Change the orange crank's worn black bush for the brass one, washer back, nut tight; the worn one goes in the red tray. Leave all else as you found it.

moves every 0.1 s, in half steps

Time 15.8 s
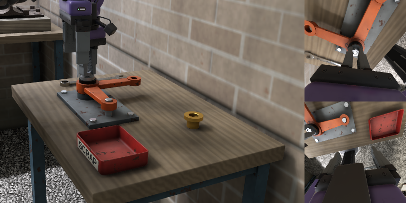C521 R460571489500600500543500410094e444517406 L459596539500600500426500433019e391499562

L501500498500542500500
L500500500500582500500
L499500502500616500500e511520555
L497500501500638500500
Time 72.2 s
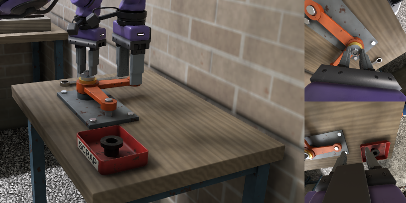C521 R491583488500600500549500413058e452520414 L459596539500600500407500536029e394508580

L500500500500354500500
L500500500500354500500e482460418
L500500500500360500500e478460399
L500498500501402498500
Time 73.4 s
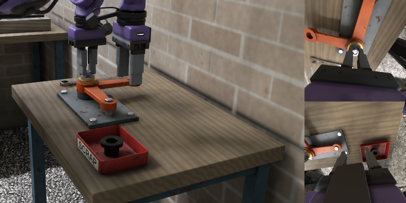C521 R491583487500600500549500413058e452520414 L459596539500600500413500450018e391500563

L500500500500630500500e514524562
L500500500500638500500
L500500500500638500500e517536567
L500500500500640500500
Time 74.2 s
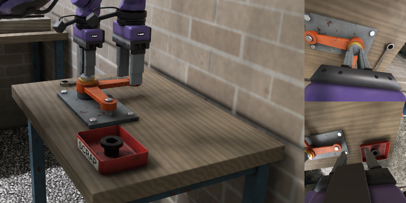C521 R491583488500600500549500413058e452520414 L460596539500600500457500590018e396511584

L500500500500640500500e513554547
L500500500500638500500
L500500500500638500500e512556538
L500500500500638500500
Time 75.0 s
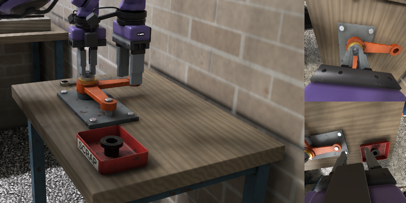C521 R491583487500600500549500413058e452520414 L460596539500600500595500531018e400529596

L499500502500638500500e509556518
L499500502500638500500
L500500500500638500500e509556510
L500500500500640500500
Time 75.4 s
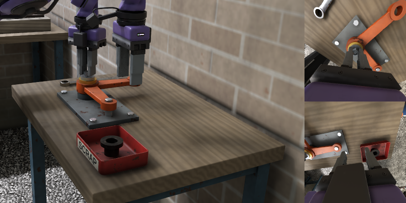C521 R491583487500600500549500413058e452520414 L459596539500600500587500450018e401539599

L500500500500640500500e509554503
L500500500500638500500e508552501
L500500500500638500500
L502500501500638500500e508554496
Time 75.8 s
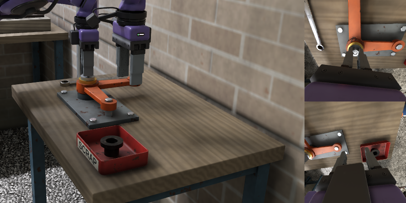C521 R491583487500600500549500413058e452521414 L459596539500600500520500402018e402548600

L502500501500640500500
L502500501500640500500e504556495
L500500500500640500500e506556489
L500500500500638500500
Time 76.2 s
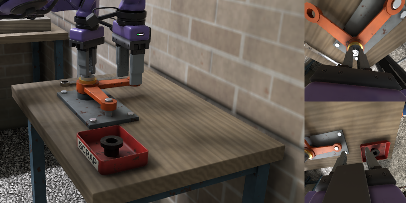C521 R491583487500600500549500413058e452521414 L459596539500600500440500420018e403558599

L500500500500638500500e503556486
L500500500500638500500
L500500500500634500500e502552482
L500500500499626502500e504574465
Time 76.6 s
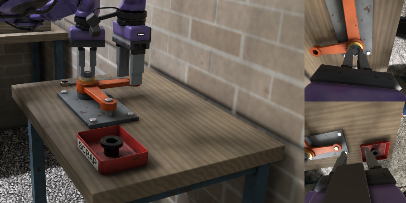C521 R491583487500600500549500413058e452520414 L459597539500600500400500491018e404567596

L500500500500594500500
L502500501498552499500
hold
hold
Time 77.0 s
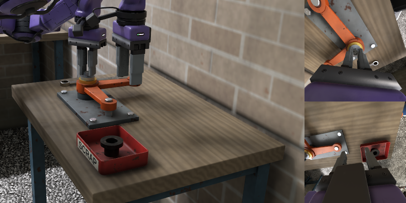C521 R491583487500600500549500413058e452521414 L460597539500600500405500532018e404576592

hold
L500500500500482500511
L500500500500460500500e501490504
L498500499500418500500
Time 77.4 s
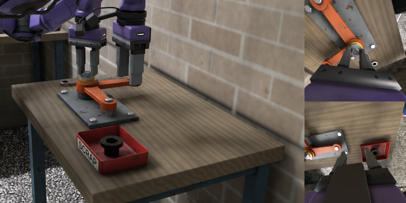C521 R491583487500600500549500413058e452520414 L460597539500600500404500528029e404575592

L499500497500384500500e500464517
L499498497500362500500
L500498500500354500500e499450521
L500498500500354500500
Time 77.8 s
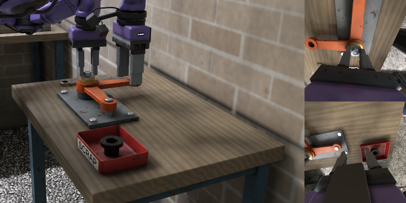C521 R491583487500600500549500413058e452520414 L460597539500600500413500451029e404567596

L499500502500352500500e495450520
L500500500500352500500
L498500499500352500500e495448513
L500498500500354500500
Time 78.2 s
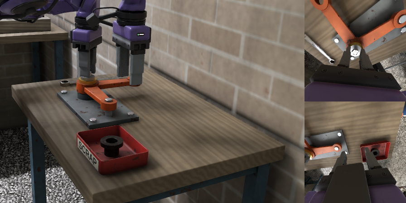C521 R491583488500600500549500413058e452520414 L460597539500600500485500401029e403558599

L500498500500354500500e495450507
L500498500500354500500
L500500500500352500500e496448501
L500500500500352500500
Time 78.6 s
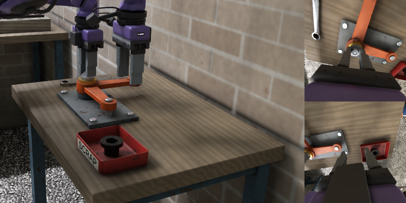C521 R491583488500600500549500413058e452520414 L460597539500600500567500426029e402548600

L500500500500352500500e492448497
L499498502500352500500
L498498499500352500500e493446491
L498498499500354500500
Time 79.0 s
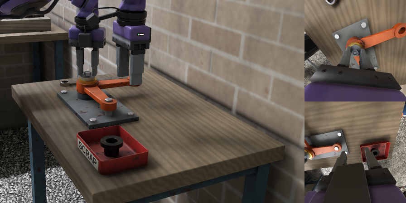C521 R491583488500600500549500413058e452521414 L460597539500600500600500507029e401538599

L500500500500354500500e493448485
L500500500500354500500
L500500500500352500500e492450480
L500498500500352500500
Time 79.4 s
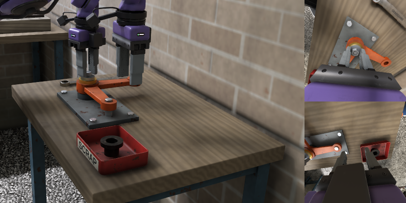C521 R491583488500600500549500413058e452521414 L460597539500600500558500582029e399528596

L499498502499352502500e490448473
L499498502500352500500
L500500500500352500500e488448466
L500500500500354500500
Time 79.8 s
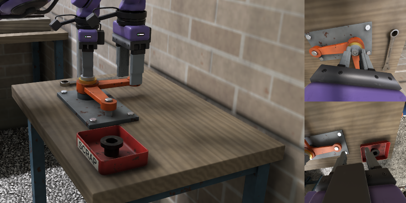C521 R491583488500600500549500413058e452520414 L460597539500600500471500596029e397518590

L500500500500354500500e487452457
L500498500500354500500
L500498500500352500500e486454449
L500498500500352500500
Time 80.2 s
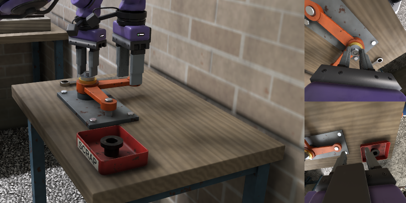C521 R491583488500600500549500413058e452520414 L460597539500600500407500538029e395509582

L498500499500352500500
L498500499500354500500e478446399
L500500500500362500500
L502498501501404498500
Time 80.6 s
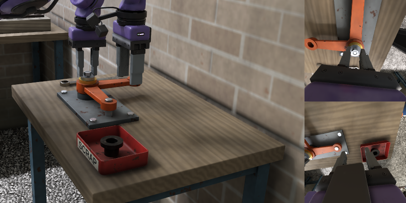C521 R491583488500600500549500413058e452520414 L459597539499600500408499461029e392501567

L502498501501450498500
hold
hold
hold
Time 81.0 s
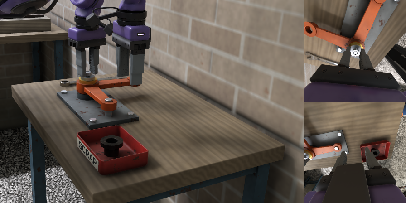C521 R491583488500600500549500413058e452520414 L460597539500600500425500434029e391499562

L498500499500520500471
L499500497500542500500
L498500499500580500500
L500500500500614500500e513522555
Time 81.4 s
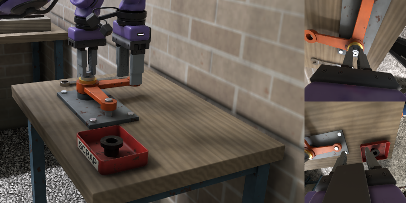C521 R491583487500600500549500413058e452520414 L460597539500600500412500452018e391500565

L500500500500638500500
L500500500500646500500e518538572
L500500500500648500500
L500500500499648502500e517546567
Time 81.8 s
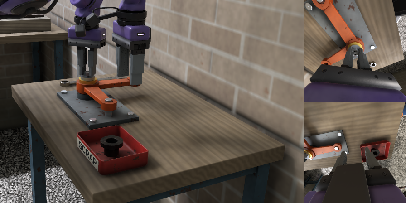C521 R491583488500600500549500413058e452520414 L459597539500600500403500524018e394506577

L500500500499646502500
L500500500500646500500e516552556
L500500500500646500500
L500500500500648500500e515558549
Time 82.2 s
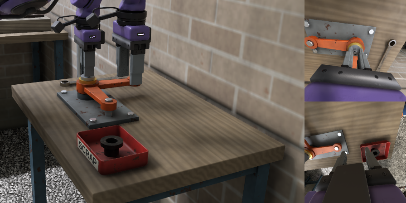C521 R491583487500600500549500413058e452520414 L459597539500600500468500595018e396514587

L500500500500648500500
L500500500500648500500e514558539
L500500500500646500500
L500500500500646500500e511558529
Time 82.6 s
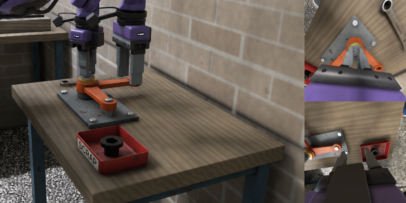C521 R491583487500600500549500413058e452520414 L459597539500600500554500584018e399524594

L500500500500646500500
L500500500500648500500e511562523
L500500500500648500500
L500500500499648502500e509560516
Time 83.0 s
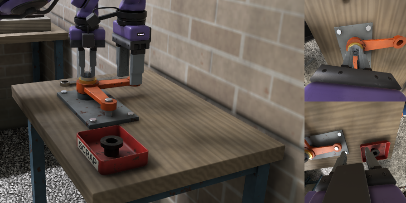C521 R491583487500600500549500413058e452520414 L459597539500600500599500510018e400534598

L500500500499648502500
L500500500499648502500e507560511
L500500500500648500500
L500500500500646500500e507560505
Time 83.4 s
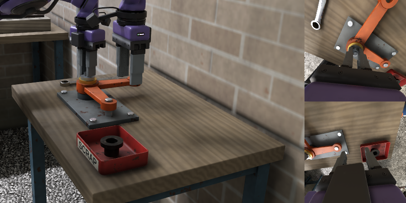C521 R491583487500600500549500413058e452520414 L460597539500600500570500428018e402544599

L500500500498646499500
L500500500498646499500e504558501
L500500500498648499500e503558497
L500500500500648500500
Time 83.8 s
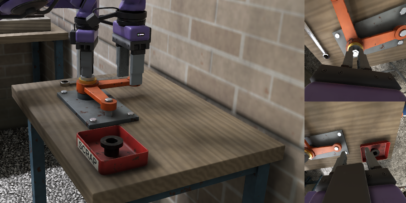C521 R491583487500600500549500413058e452521414 L460597539500600500488500401018e403553599

L500500500500648500500e506558487
L500500500500648500500
L500500500500648500500e504562482
L500500500500646500500
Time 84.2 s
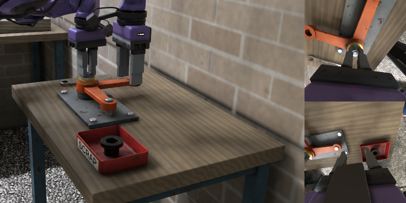C521 R491583487500600500549500413058e452520414 L460597539500600501415501448018e403563598

L500500500499638502500
L498500499499628502500e502562471
L500500500499600502500
L500500500498558499500
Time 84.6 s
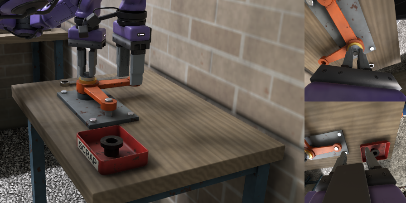C521 R492583487500600500549500413058e452520414 L459597539500600501403500523018e404573593

L500500500498522499500
hold
hold
hold
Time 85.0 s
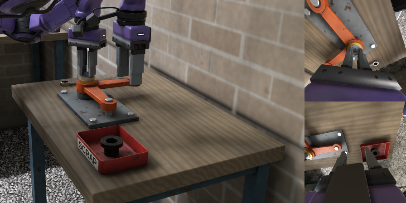C521 R491583487500600500549500413058e452520414 L459597539500600500405500532018e404576592

L500500500500482500511
L500500500500460500500e501492504
L500500500500422500500
L498500499500392500500e498472518
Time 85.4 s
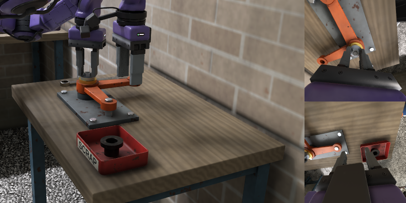C521 R491583488500600500549500413058e452520414 L460597539500600500400500503029e404574593

L500498500500370500500
L498500499500362500500e499454521
L500500500500362500500
L500500500500362500500e495454520
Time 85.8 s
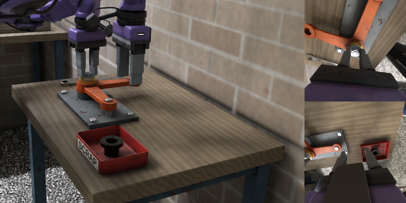C521 R491583488500600500549500413058e452520414 L459597539500600500430500429029e404566596

L500498500500362500500
L500498500500360500500e495448515
L500498500500360500500
L500500500500360500500e495450509
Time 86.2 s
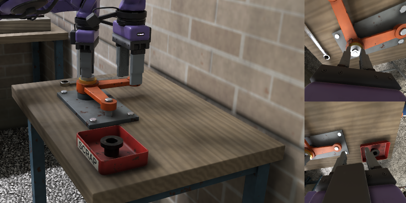C521 R491583487500600500549500413058e452520414 L460597539500600500497500400029e403557599

L500500500500362500500
L500500500500362500500e494454504
L499498502500362500500
L498498499500360500500e494452500
